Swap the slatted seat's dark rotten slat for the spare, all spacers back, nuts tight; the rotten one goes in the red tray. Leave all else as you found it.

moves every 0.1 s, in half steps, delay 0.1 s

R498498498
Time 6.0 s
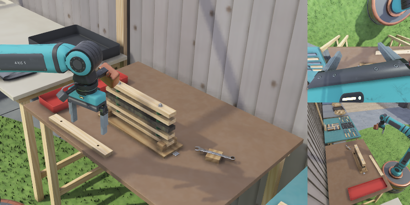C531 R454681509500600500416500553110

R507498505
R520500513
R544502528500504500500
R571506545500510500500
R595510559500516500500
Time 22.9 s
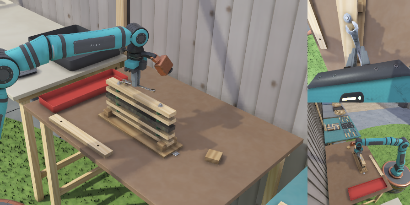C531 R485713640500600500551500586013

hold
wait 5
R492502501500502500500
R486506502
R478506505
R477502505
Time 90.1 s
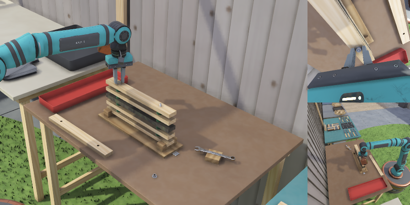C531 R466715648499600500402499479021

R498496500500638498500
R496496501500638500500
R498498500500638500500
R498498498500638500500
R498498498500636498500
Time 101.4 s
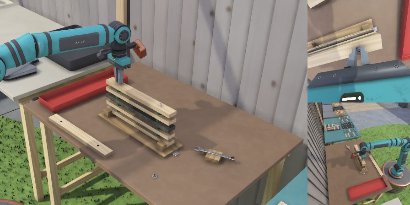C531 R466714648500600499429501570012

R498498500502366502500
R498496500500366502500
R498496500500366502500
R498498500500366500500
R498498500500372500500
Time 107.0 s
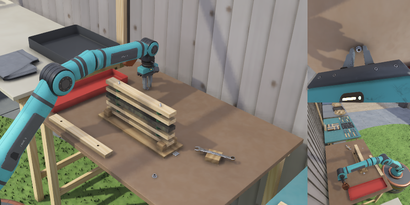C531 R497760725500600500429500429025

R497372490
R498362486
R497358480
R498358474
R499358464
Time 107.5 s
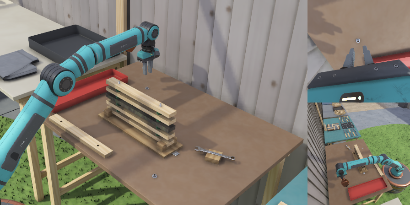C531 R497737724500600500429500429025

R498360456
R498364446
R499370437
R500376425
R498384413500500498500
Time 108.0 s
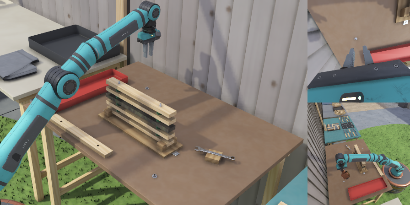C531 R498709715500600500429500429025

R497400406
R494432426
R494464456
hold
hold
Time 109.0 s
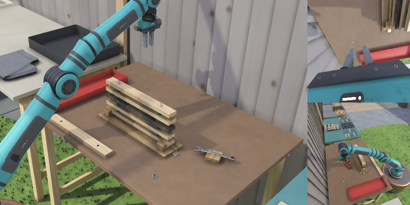C531 R497691699500600500429500429025

R496504460
R498510426
R498516397
R498522373
R501524361
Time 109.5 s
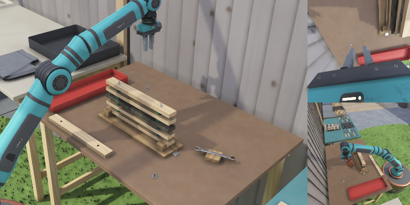C531 R498693690500600500429500430025

R500526357
R500526355500498500537
R500526355
R500526355
R500526355
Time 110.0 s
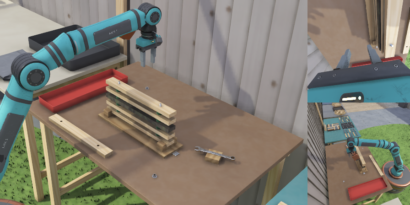C531 R498699661500600500430500429061

R500526355
R500528355
R500534359
R500546371
R499556391
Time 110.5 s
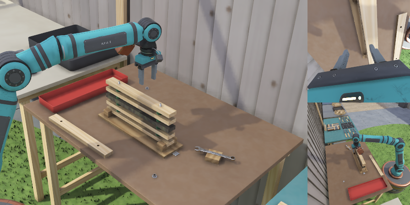C531 R498706628500600500430500429062

R498558428
R499550464
R498538488
R498526498
R496516499
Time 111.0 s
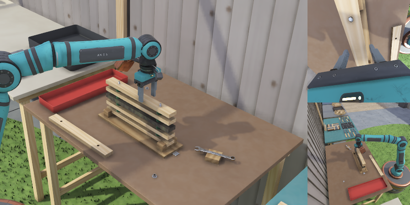C531 R498717616500600500430500429062

R496508499
hold
R498500500
R498498500
hold
hold
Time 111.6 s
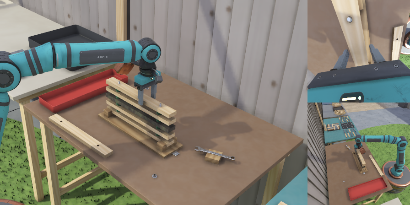C531 R498720616500600500430500429062

R498496498500500500473
hold
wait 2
R496494501
R496482501
R496466501
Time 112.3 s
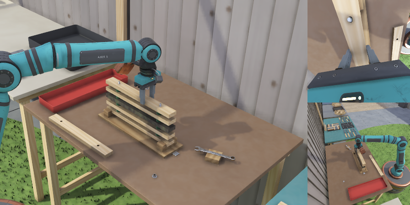C531 R498719616500600500430500429043

R498452498
R498450498
R498458498
R498468500
R498478500
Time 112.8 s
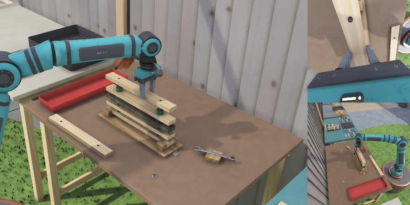C531 R498712616500600500430500429043

hold
R496490499
hold
hold
hold
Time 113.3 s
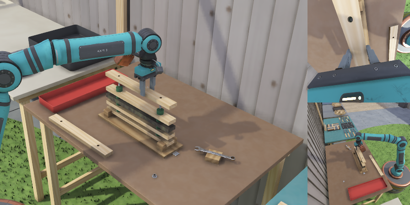C531 R498710616500600500430500429043

hold
R503484504
R508476511
R528482530
R548500552
R567526571
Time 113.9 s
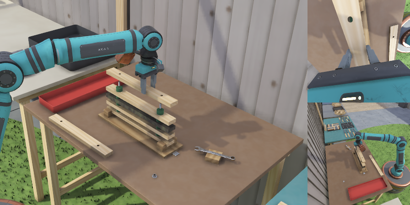C531 R500707618500600500430500429043

R576546580
R578558584502500500500
R578564584
R578568582
R576572580
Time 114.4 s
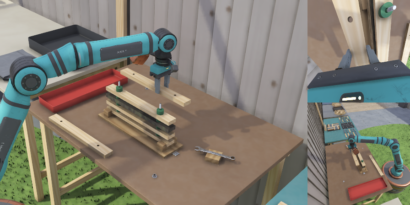C531 R516716634500600500430500429043

R574576581
R572578579
R571584575
R566590570
R559598562
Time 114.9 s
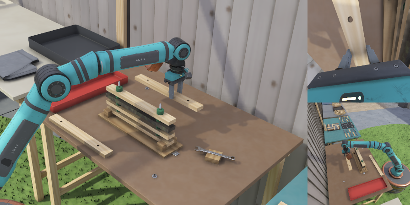C531 R533735651500600500430500429043

R552602555
R538602543
R526594529
R512572514
R503550506
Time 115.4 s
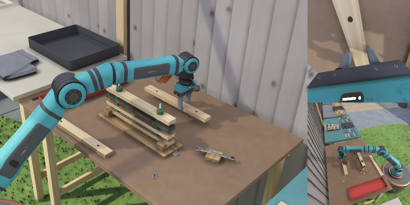C531 R543754661500600500430500429043

R498530500
R498520500
R498510498
R498506498
hold
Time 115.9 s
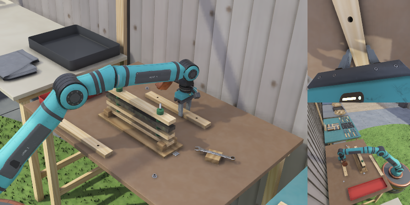C531 R543762661500600500430500429043

R498498500
R498498500
hold
hold
R498498500500498500519
hold
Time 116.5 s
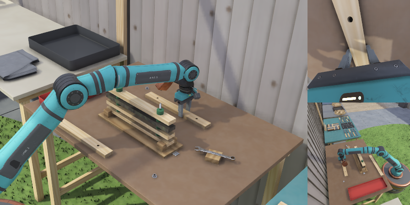C531 R543763661500600500430500429043

hold
hold
hold
hold
R498480498
R498458498
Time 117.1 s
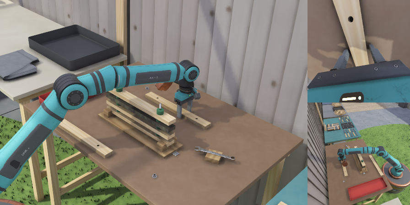C531 R544763662500600500430500428062

R495422495
R493394491
R487372480
R481362468
R473364449
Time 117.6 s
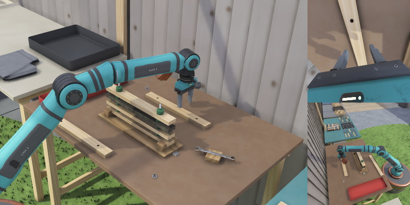C531 R543746660500600500430500428062

R465370434500502498484
R456384419
R449396406
R443412395
R440424387
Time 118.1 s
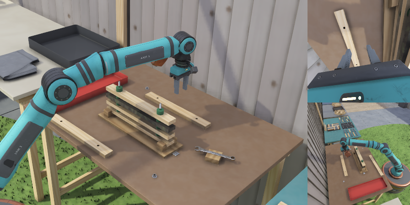C531 R535721645501600500430501429046

R435436382
R434444376
R432454374
R432464372
R434484378
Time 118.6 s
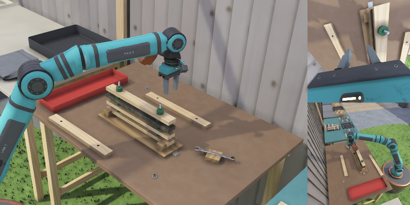C531 R522710620501600500430501429046

R442504391
R457536423
R476560457
R487568482
R495560493
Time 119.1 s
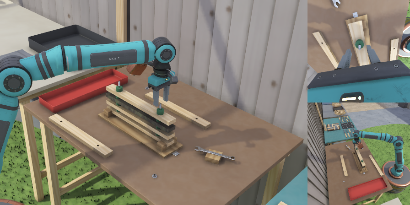C531 R512715603501600500430501429046

R496540499
R496526499
R498514500
R498508500
hold
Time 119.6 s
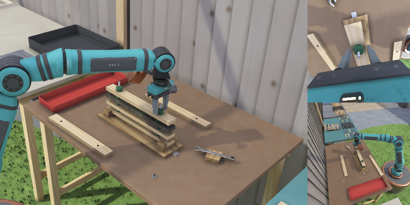C531 R512723602501600500430500429046

hold
hold
hold
R496498499500502500473
hold
hold
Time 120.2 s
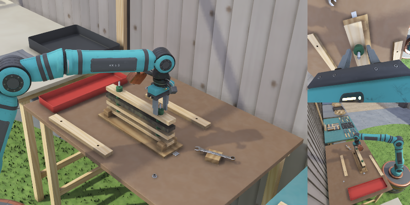C531 R512724602500600500429500429029

R498496498
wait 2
R498488500
R498474500
R498450500
R496428499
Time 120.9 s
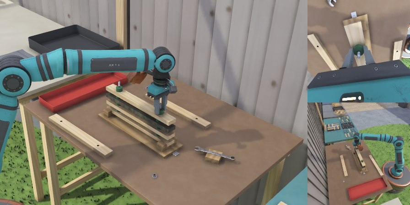C531 R512722602500600500429500429029

R496412499
R496406499
R494422489
R488454471
R479496448
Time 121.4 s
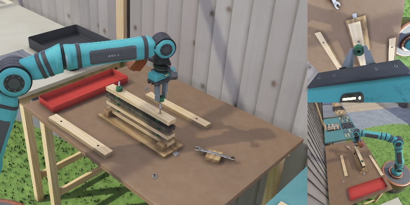C531 R512706602500600500429500429029

R472536429
R466568416
R465588410
R465596410
R465600412
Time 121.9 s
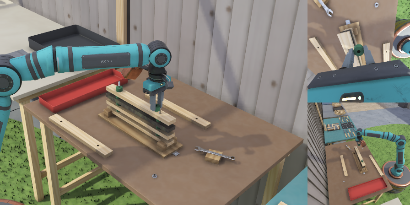C531 R507714589500600500429500429029

R466602414
R467608420
R469610424
R472614431
R476614443
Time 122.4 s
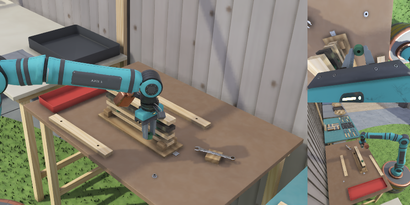C531 R501736571500600500429500429029

R482610456
R486592472
R492568485
R495546495
R498528498
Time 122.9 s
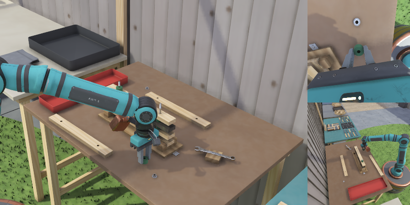C531 R497758563500600500429500429029

R498518498
R498508500
R498504500
hold
hold
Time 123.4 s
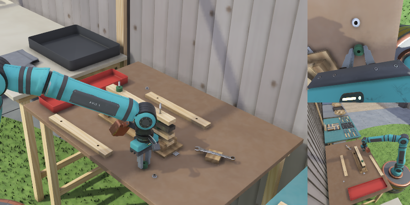C531 R497762563500600500429500429029

hold
R498496498500500500518
hold
hold
hold
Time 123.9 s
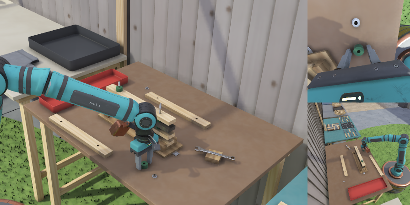C531 R497762563500600500429500429047

R498498500
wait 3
R496480499
R496458503
R490426516
R485402534
R474394562
